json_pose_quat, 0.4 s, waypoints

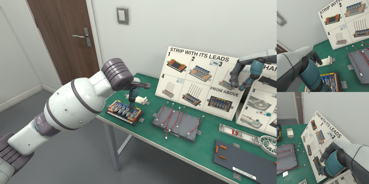R 764 -381 197, -24 19 -95, 94 31 -17, 14, tips 21 40 153, 30 75 154, 6 75 154. L 734 78 91, 4 -3 -100, -100 7 -4, 58, tips 22 -2 153, 22 -107 155, 8 -54 93. Base. Camera 242 8 531, 79 8 -61, 10 -100 0
{"right": {"position": [0.764, -0.381, 0.197], "rotation": [0.155, -0.587, -0.794, -0.008], "gripper": 0.014, "thumb": [0.021, 0.040, 0.153], "index": [0.030, 0.075, 0.154], "middle": [0.006, 0.075, 0.154]}, "left": {"position": [0.734, 0.078, 0.091], "rotation": [0.004, -0.681, 0.732, -0.021], "gripper": 0.058, "thumb": [0.022, -0.002, 0.153], "index": [0.022, -0.107, 0.155], "middle": [0.008, -0.054, 0.093]}, "base": [0.000, 0.000, 0.000]}

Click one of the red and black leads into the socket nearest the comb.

{"right": {"position": [0.764, -0.380, 0.197], "thumb": [0.022, 0.040, 0.153], "index": [0.030, 0.076, 0.155], "middle": [0.006, 0.075, 0.155]}, "left": {"position": [0.733, 0.042, 0.091], "rotation": [0.007, -0.790, 0.612, -0.015], "gripper": 0.037, "thumb": [0.022, -0.017, 0.145], "index": [0.024, -0.090, 0.135], "middle": [0.008, -0.053, 0.094]}}
